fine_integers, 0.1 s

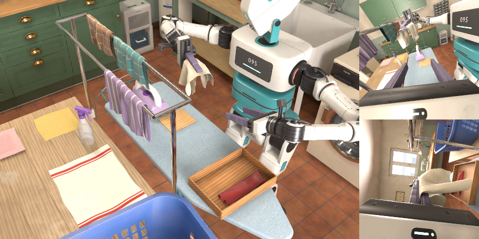R 432 -37 1295, 31 95 -7, -3 -6 -100, 2. L 410 159 1194, -3 -95 -31, -98 9 -17, 79. Base. Camera 1276 843 2102, -49 -58 -66, -76 65 -1
43210,-3743,129498,-16229,2670,-2282,231,40968,15948,119386,12930,-16039,11397,7917,0,0,0

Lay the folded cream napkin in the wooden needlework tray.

41816,-3458,127128,-15926,1567,-1351,325,40958,15942,119415,12925,-16039,11399,7917,-12,-2,0
